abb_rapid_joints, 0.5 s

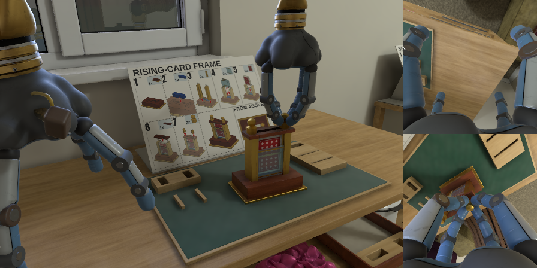R joints 65 61 -105 104 58 -84 -138, 602 -317 926, 0 1 -100, -100 -4 0, 13, tips 0 -17 179, 17 0 179, 0 16 179, -16 0 179. L joints 62 36 -98 111 40 -97 13, 546 143 906, 1 -10 -100, -83 56 -7, 195, tips 0 110 179, 110 0 179, 0 -110 179, -110 0 179. Torso joints 521. Base. Camera 154 155 1127, 81 -47 -35, -52 -85 -5
T_ROB_R: MoveAbsJ [65.3,61.1,-104.6,103.8,58.4,-83.9,-138.4], vmax, fine, tool0;
T_ROB_R: g_MoveTo 13.4;
T_ROB_R: Set_thumb [0.0,-16.5,178.5];
T_ROB_R: Set_index [17.2,-0.3,178.8];
T_ROB_R: Set_middle [0.5,16.5,179.0];
T_ROB_R: Set_ring [-16.2,-0.4,178.8];
T_ROB_L: MoveAbsJ [62.3,36.0,-97.8,110.8,39.8,-97.5,12.8], vmax, fine, tool0;
T_ROB_L: g_MoveTo 195.4;
T_ROB_L: Set_thumb [0.0,109.8,178.8];
T_ROB_L: Set_index [109.8,0.0,178.8];
T_ROB_L: Set_middle [0.0,-109.8,178.8];
T_ROB_L: Set_ring [-109.8,0.0,178.8];
Set_torso [521.3];
Set_base [0.0,0.0,0.0];

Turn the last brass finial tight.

T_ROB_R: MoveAbsJ [67.5,51.2,-97.1,103.8,50.8,-93.0,-91.3], vmax, fine, tool0;
T_ROB_R: g_MoveTo 0.3;
T_ROB_R: Set_thumb [0.0,-8.0,174.6];
T_ROB_R: Set_index [3.6,0.5,171.7];
T_ROB_R: Set_middle [-0.3,3.1,171.9];
T_ROB_R: Set_ring [-4.7,0.0,172.3];
